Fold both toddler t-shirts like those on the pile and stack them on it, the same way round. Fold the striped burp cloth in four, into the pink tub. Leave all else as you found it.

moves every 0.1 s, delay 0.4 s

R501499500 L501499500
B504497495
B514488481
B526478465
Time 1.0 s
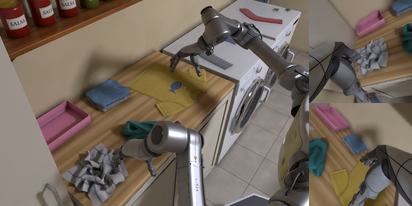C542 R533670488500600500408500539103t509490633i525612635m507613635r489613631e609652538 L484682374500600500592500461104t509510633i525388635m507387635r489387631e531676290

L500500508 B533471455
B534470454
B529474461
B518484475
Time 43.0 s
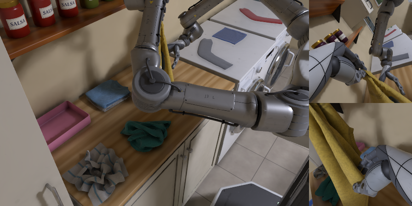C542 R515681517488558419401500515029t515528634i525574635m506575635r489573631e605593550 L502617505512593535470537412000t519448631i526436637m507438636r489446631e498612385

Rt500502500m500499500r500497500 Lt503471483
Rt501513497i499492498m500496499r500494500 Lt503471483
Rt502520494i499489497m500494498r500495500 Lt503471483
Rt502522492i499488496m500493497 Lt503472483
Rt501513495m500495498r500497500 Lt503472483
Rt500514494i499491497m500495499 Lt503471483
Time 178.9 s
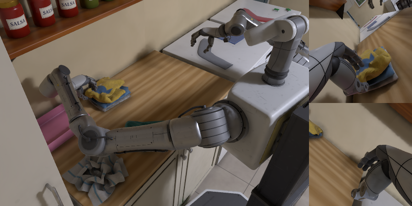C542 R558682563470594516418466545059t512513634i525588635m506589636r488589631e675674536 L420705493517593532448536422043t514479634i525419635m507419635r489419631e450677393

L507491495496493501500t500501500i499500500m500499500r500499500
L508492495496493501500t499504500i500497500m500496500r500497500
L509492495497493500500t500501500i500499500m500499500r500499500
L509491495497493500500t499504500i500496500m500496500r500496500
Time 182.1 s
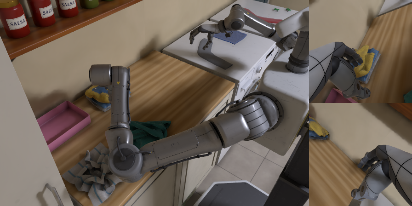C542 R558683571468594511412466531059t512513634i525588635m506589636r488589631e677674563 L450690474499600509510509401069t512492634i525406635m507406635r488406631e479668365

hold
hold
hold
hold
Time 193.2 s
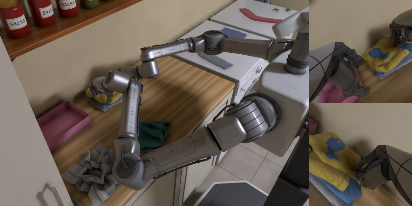C542 R453715523468593520420462547000t519553629i530561635m506561634r489558632e570659534 L440695475486598515567521428059t512487634i525411635m506411635r489410631e482682368

Rt502524486
Rt502524486
Rt502525485m499489495
Rt503525485
Rt503525485r500499500
Rt503525485i494476489
Rt503525485
Rt503525485
Rt503525485
Rt503525485
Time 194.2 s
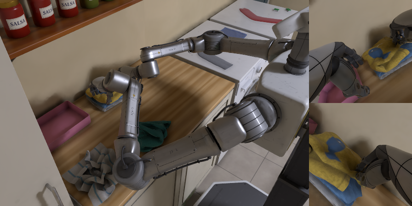C542 R453715523468593520420462548000t519554630i527562636m506560635r489556632e570659534 L440695475486598515567521428059t512487634i525411635m506411635r489410631e482682368

Rt503525485
Rt503525485
Rt503525485
Rt503525485
Rt503525485
Rt503525485
Rt503525485
Rt503525485
Rt503525485
Rt503525485
Rt503525485
Rt503525485
Rt503525485
Rt503525485
Rt503525485
Rt503525485
Rt503525485
R502498500t503525485
R503495499t503525485
R504492499500501500500t503525485e496491498
R504491499500502500500t503525485e496487498
R504491499t503525485e496489498
R504493498500501500500t503525485
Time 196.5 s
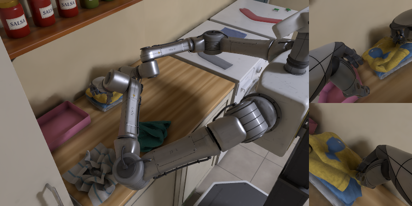C542 R453715523468593520420462548000t519554630i525563636m506560635r489556632e570659534 L440695475486598515567521428059t512487634i525411635m506411635r489410631e482682368

R504494498500502500500t503525485
R505498497500502500500t503525485
R506499496500503501500t503525485
R507499496500503501500t503525485
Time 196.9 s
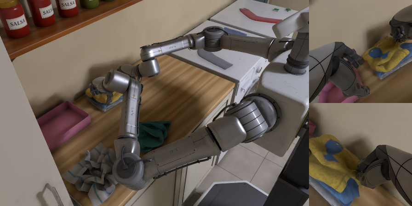C542 R455712523468593520421462549000t519554630i525563636m506560635r489556632e570654535 L440695475486598515567521428059t512487634i525411635m506411635r489410631e482682368

R508499495500503500500t503525485e497495497
R508499495501503500500t503525485e496491496
R508499494501503501500t503525485e496492496
R509500493500503501500t503525485e496494496
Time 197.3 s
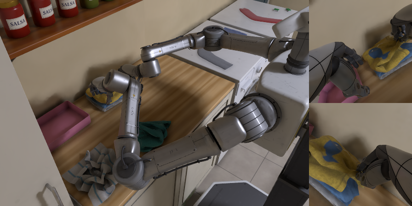C542 R456711522468592522424462552000t519554630i525563636m506560635r489556632e570654535 L440695475486598515567521428059t512487634i525411635m506411635r489410631e482682368

R509500494500503500500t503525485e496494496
R509499494501503500500t503525485e497493496
R509500494501503500500t503525485e496494495
R508500494500503500500t503525485e495494494
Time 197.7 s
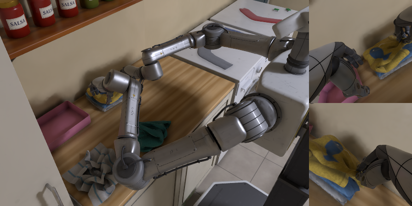C542 R459711519468592524427460555000t519554630i525563636m506560635r489555632e569650534 L440695475486598515567521428059t512487634i525411635m506411635r489410631e482682368

R507501495500503500500t503525485e496495495
R506499496500503501500t503525485e496494495 L501498500
R506501497500503500500t503525485e495494494
R504502498t503525485
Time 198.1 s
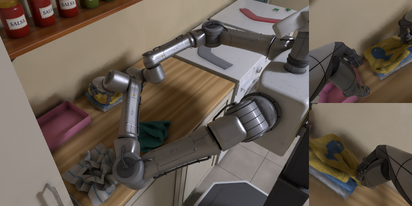C542 R462712517469592526429460558000t519554630i525563636m506560635r489555632e568647533 L440695475486598515567521428059t512487634i525411635m506411635r489410631e482682368

R503503498t503525485
R503505499t503525485
R503506499t503525485
R503504499t503525485
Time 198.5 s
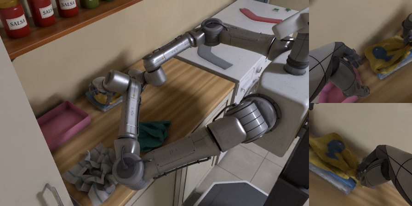C542 R464712515470591527432459561000t519554630i525563636m506560635r489555632e566644531 L440695475486598515567521428059t512487634i525411635m506411635r489410631e482683368

Rt503525485
Rt503525485
Rt503525485
R501499501t503525485
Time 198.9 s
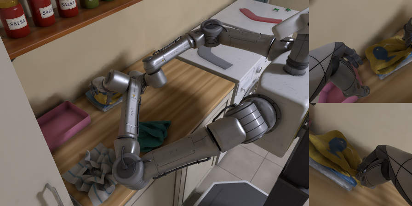C542 R465715515470592527432460561000t519554630i525563636m506560635r489555632e566645531 L440695475486598515567521428059t512487634i525411635m506411635r489410631e482683368

R499499502t503525485
R497499503499500499500t503525485
R497500504498500498500t503525485
R497499504497500498500t503525485
R498499503498500498500t503525485
R500499502498500498500t502525486
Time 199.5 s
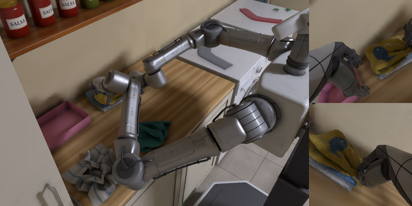C542 R464715515470592527432460561000t519554630i525563636m506560635r489555632e566645531 L440695475486598515567521428059t512487634i525411635m506411635r489410631e482683368

R501499500t501516492i497480492m500493497r500502500
R501498500499500499500t499500500i499490496m501498499r500504500
Rt497484504i500500499m501504500r500508499
R502498500499500499500t497485504i499497498m501501500r500505500
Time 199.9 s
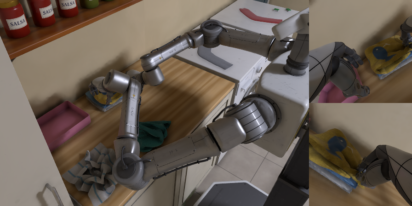C542 R463715517473593524431464562000t519554630i525563636m506560635r489555632e566646530 L440695475486598515567521428059t512487634i525411635m506411635r489410631e482683368

Rt497481504i499500499m500505501r500506500
Rt498488502i500501500m500502501r500502500
R502498500t498488501i500505500m500505500r500505500
R502497500499500499500t500498500i500502500m500501500r500502500
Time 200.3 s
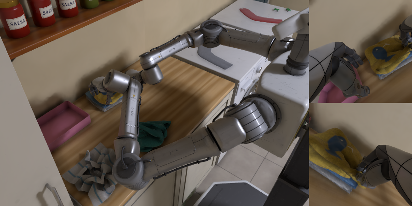C542 R463715517475594523430466563000t519551631i526564636m506561635r489560631e566645530 L440695475486598515567521428059t512487634i525411635m506411635r489410631e482683368

R502496499t500500499i500505500m500504499r500504500
R502496499t501503499i500502500m500502500r500502500
R502495500499499499500t500498499i500505500m500505500r500505500
R503493500498498498500t500499500i500502500m500502500r500503500
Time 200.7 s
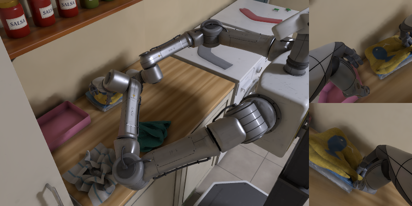C542 R463715517476595522430467563017t515531635i525564635m507565636r489565631e566645530 L440695475486598515567521428059t512487634i525411635m506411635r489410631e482683368

R505491500498498498500t499496500i500505500m500505500r500505500
R506489500499498499500t500498500i500502500m500502500r500502500
R505488500499497499500t499495500i500505500m500505500r500505500
R505488500498497498500t500499500i500502500m500502500r500501500
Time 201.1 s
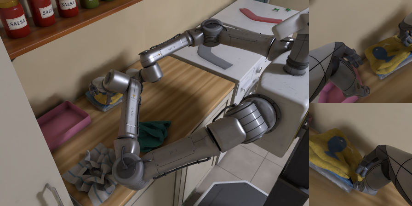C542 R463714516477595521429469563021t515532634i525569635m507569635r489569631e566644531 L440695475486598515567521428059t512487634i525411635m506411635r489410631e482683368

R506489501499497499500t499496500i500505500m500504500r500504500
R507490501499497499500t500498500i500502500m500502500r500502500
R508491502499497499500t499495500i500505500m500505500r500505500
R509491503499497499500t500498500i500501500m500502500r500502500
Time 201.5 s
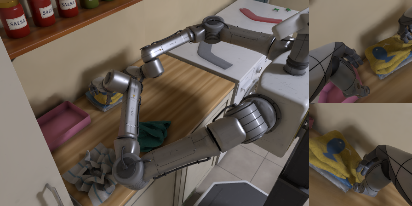C542 R465710516479596518426472561029t515528634i525573635m507573635r489574631e568641533 L440695475486598515567521428059t512487634i525411635m506411635r489410631e482683368

R509491504500496499500t499496500i500504500m500504500r500504500
R509491505500496499500t500498500i500501500m500501500r500501500
R510491505499497500500t499495500i500505500m500504500r500504500
R511490506499497500500t500498500i500501500m500501500r500501500
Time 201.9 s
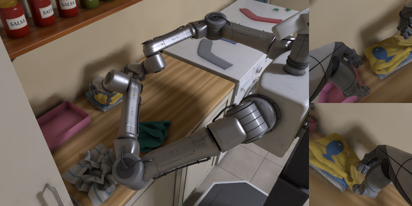C542 R467706517480597515423475558037t514524634i525577635m507577635r489578631e570638537 L440695475486598515567521428059t512487634i525411635m506411635r489410631e482683368

R512490507499497499500t499496500i500504500m500504500r500504500
R512491508499496499500t500499500i500501500m500502500r500502500
R513491508499496499500t499497500i500504500m500504500r500504500
R514491509500497499500t500499500i500501500m500501500r500501500
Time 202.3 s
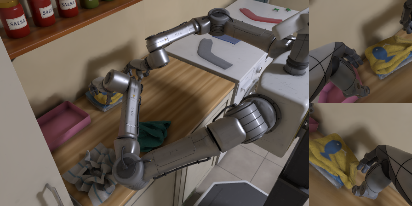C542 R470703518480597514419476554044t514521634i525581635m507581635r489581631e574636541 L440695475486598515567521428059t512487634i525411635m506411635r489410631e482683368

R514491510500497499500t499497500i500503500m500503500r500503500
R514492511499496499500t500499500i500501500m500501500r500501500
R515492511499496499500t499497500i500503500m500503500r500503500
R515492511499497500500
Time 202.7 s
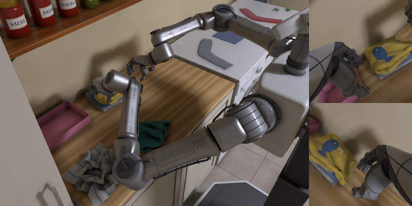C542 R475699522481597512416477550050t513518634i525584635m507585635r489585631e580633546 L440695475486598515567521428059t512487634i525411635m506411635r489410631e482683368

R510494506r500502500
R505498502
hold
hold
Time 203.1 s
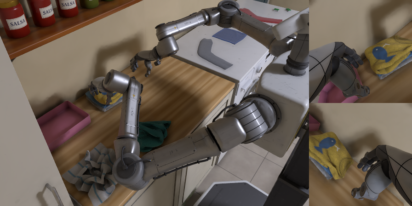C542 R481696526481598510413479545055t513515634i525587635m507587635r489587631e587630552 L440695475486598515567521428059t512487634i525411635m506411635r489410631e482683368

L496499519498499499500t500502500i500498500m500498500r500498500
L490500538497499498500
L489501546496500497500t499505500i500495500m500495500r500495500
L489502542496501497500t500502500i500499500m500499500r500499500
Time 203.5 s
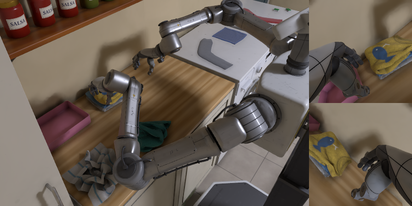C542 R483695528481598510413479544058t513514634i525588635m507588635r488589631e589630554 L440695475486598515567521428059t512487634i525411635m506411635r489410631e482683368

L490502536497500497500t499504500i500496500m500496500r500497500
L493503529498500498500t500502500i500498500m500498500
L495503522497500498500t499505500i500495500m500495500r500495500
L497504515497500498500t499507500i500493500m500493500r500492500
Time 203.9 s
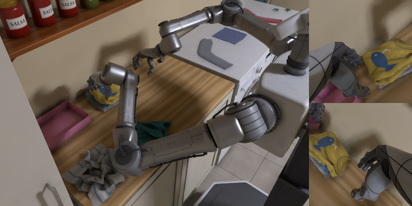C542 R483695528481598510413479544058t512514634i525588635m507588635r488589631e589630554 L436696487489599511568515428064t512489634i525409635m507408635r489408631e479681382

L499507508t499508500i500492500m500493500r500492500
L501510502i500495500m500495500
L502513499
L502516499
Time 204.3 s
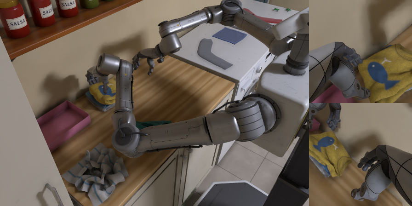C542 R483695528481598510413479544058t512514634i525588635m507588635r488589631e589630554 L432697500494600506568508427072t511493634i525405635m507405635r489404631e478678398

L501518500
L501519500
L502518500
L502515500t500498500i500502500m500501500r500503500
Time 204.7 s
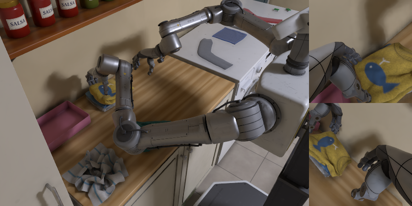C542 R483695528481598510413479544058t512514634i525588635m507588635r488589631e589630554 L432702502495600505568507427087t510501634i525397635m507397635r488397631e479679400

L501512499t500493501i500504501m500502500r500506500
L502510500t500489501i500507501m500504500
L502508500t500492501r500504500
L501506500t500495500i500503500
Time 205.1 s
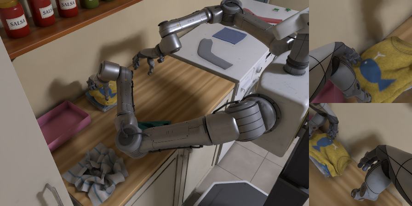C542 R483695528481598509413479544058t512514634i525588635m507588635r488589631e589630554 L432710502495600505568507427087t510501634i525397635m507397635r488397631e481684400

L501507500t500497500i500500499r500502500
L501508501t500499500
Lr500502500
Lt500498500r500502500
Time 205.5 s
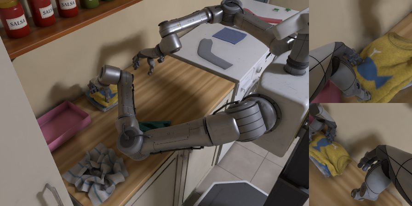C542 R483694528481598510413479544058t512514634i525588635m507588635r488589631e589630554 L432714502495600505568507427079t511497635i525402636m507400635r489402631e482686399

Lt500498500
hold
Lt500498500r500502500
hold
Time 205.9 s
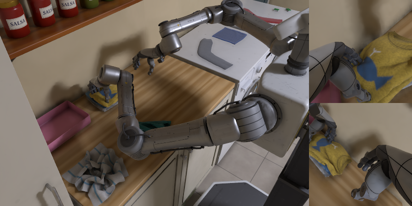C542 R483695528481598510413479544058t512514634i525588635m507588635r488589631e589630554 L432715502495600504568506427081t510499634i525402635m507401635r489404631e482686400

L502506500m500501500
hold
hold
Lr500501500
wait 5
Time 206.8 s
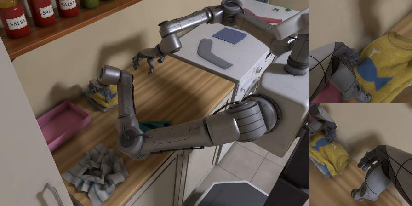C542 R483694528481598510413479544058t512514634i525588635m507588635r488589631e589630554 L432715502495600505568507427082t510501633i525403635m506402635r489407631e482686400

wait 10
L502499501
L502492501
L502487501
L502483500
L502482499e496489502
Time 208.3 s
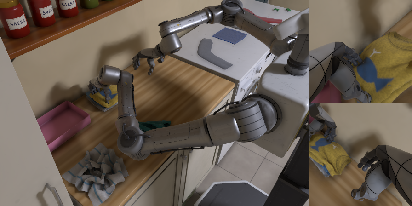C542 R483694528481598510413479544058t512514634i525588635m507588635r488589631e589630554 L432715502495600504568506427083t510501633i525403635m506402635r489407631e482686400

L502483499r500501500
L501483500t500502500i500496500m500496500r500490500
L501484500t500499500i500498500m500499500r500493500
L503485497501500501500t500499500
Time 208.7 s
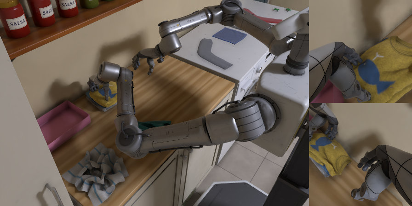C542 R483695528481598509413479544058t512514634i525588635m507588635r488589631e589630554 L432710502495600505568507427079t511498634i525403635m506402635r489407631e481684400

L505485492502500502500t500499500i500502500m500502500r500502500
L508485486502500502500t501496500i500504500m500504500r500503500
L509486481502500502500t500493500i500504500m500502500r500506500
L511486477503500502500t500499500i500501500r500501500
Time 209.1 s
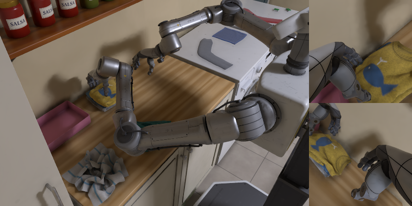C542 R483695528481598509413479544058t512514634i525588635m507588635r488589631e589629554 L432703502495600505568507427081t511498634i525400635m507400635r489400632e479680400

L513487473503500502500t500499500i500503500m500503500r500502500
L515487470502500502500t501497500i500506500m500505500r500505500
L515488471502500502500m500505500r500505500
L510492482t501496500i500504500m500505500r500505500
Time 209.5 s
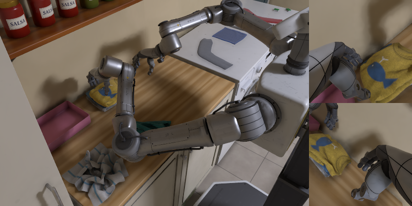C542 R483695528481598509413479544058t512514634i525588635m507588635r488589631e589629554 L435697495491599509568512428073t511493634i525404635m506403635r489405631e479680393

L504497494t500496500i500503500m500501500r500502500
Lt501488500i500507500m500503500
Lt500499500i500501500m500501500
L502499503t500499500i500501500m500502500r500502500
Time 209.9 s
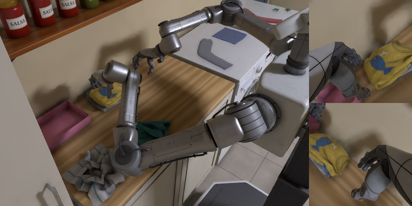C542 R483695528481598510413479544058t512514634i525588635m507588635r488589631e589630554 L440692484488598513568518428065t512490634i525410635m506408635r489409631e480681379

L501501516499500499500t500503500i500498500m500502500
L500504531498500499500t500499500i500501500
L499505539497500498500m500501500r500502500
L500506539t500493500i500504500m500501500r500503500
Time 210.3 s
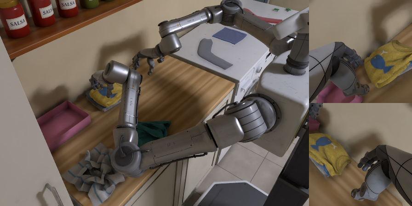C542 R483695528481598509413479544058t512514634i525588635m507588635r488589631e589630554 L440692483488599513568517428056t513484634i525414635m506411635r489411631e480681378

L500506535498500499500t500498500i500502500m500503500
L500506531498500498500t500495500i500503500r500503500
L500506526498500498500t501487498i500508499m500505499
L501507522498500499500t500499500i500503500m500502500r500503500
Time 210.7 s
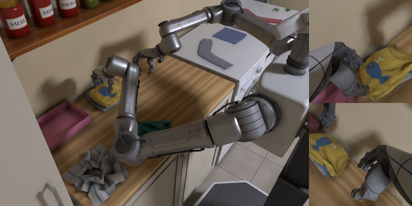C542 R483695528481598510413479544058t512514634i525588635m507588635r488589631e589630554 L440694496492599509568513428055t513484634i525414635m506412635r489413632e479681390

L501508515498500499500t500501500
L501508510498500499500t499506501m500502501
L501509504499500499500m500502500
L501510501
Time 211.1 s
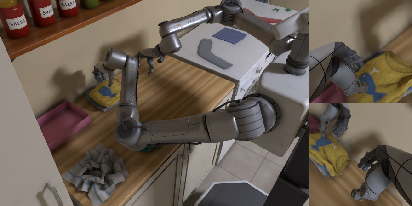C542 R483695528481598510413479544058t512514634i525588635m507588635r488589631e589629554 L439698509495600506568508428039t515474633i525421635m506417635r489416632e480679404

L501512499
L501513499
L501513500
L502513500e501504500
